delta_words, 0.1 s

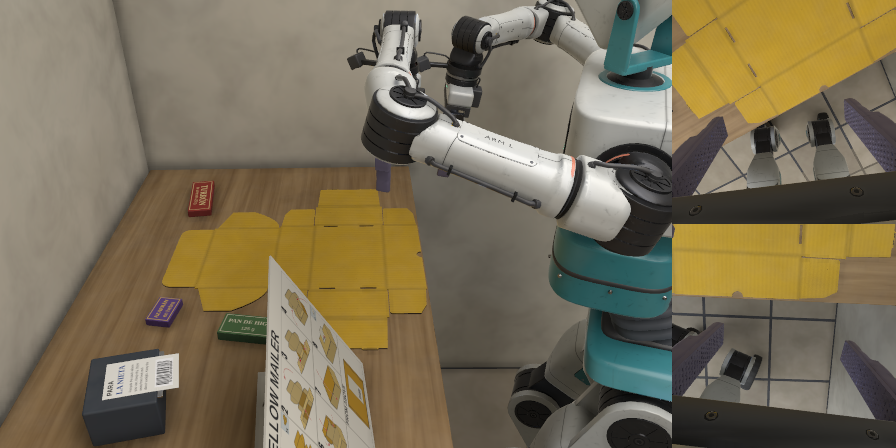R 212 606 1212, -14 99 2, 13 0 99, 128. L 97 554 1060, -1 100 0, 39 0 92, 128. Base. Camera 804, -2 54 84, 100 3 0

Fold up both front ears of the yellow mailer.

R left 3 down 2 away 1 tipaway 0 L left 3 down 2 tipaway 0 B543501525
